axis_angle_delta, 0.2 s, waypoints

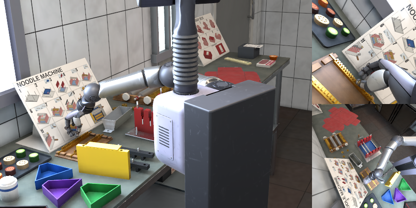R 635 40 49, 0 0 -100, 92 38 0, 8, tips 13 31 103, 20 51 105, 5 51 104, -8 34 55. Base. Camera -725 722 714, 73 -59 -35, -63 -77 -3

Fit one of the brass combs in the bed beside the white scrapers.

position: -0.1 0.0 -3.0; rotation: -0.84 0.44 0.32 0.2; gripper: 1.2; thumb: 0.0 -0.4 0.1; index: 0.0 0.1 0.0; middle: 0.0 0.1 0.1; ring: 0.0 0.0 0.0
base: 0.0 0.1 0.0
